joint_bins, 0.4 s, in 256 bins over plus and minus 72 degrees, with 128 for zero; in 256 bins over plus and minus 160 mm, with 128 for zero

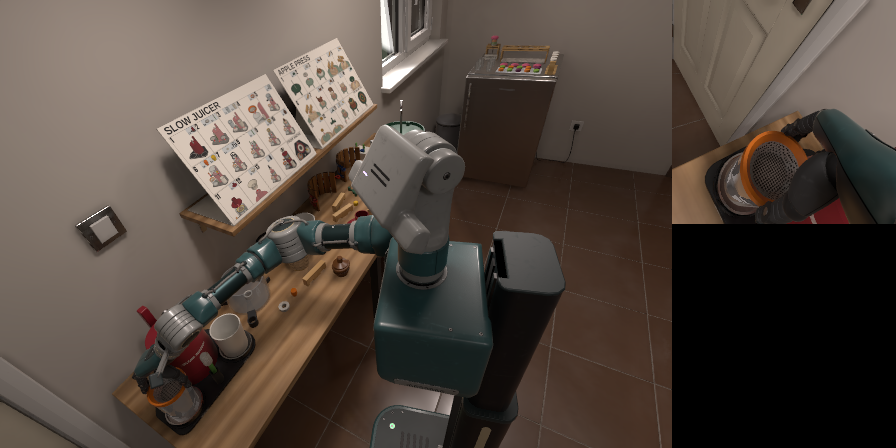R joints 76 9 -84 77 46 -66 59, 630 139 890, -1 4 -100, 96 26 0, 87, tips 15 -3 124, 23 99 126, 6 97 125, -10 42 56, -22 42 51. Torso joints 669. Base. Camera 47 386 1661, 26 -73 -63, -96 -25 -12

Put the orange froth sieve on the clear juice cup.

127 128 128 128 127 129 128 190 128 128 128 128 128 128 128 128 128 128 128 128 128 128 128 128 128 128 128
